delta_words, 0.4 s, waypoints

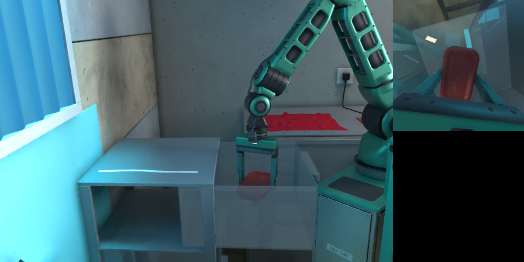R 179 517 1026, 0 100 0, -88 0 48, 97. Camera 626, -1 30 95, 100 5 0

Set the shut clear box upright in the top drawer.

R down 42 tipaway 0 close 10
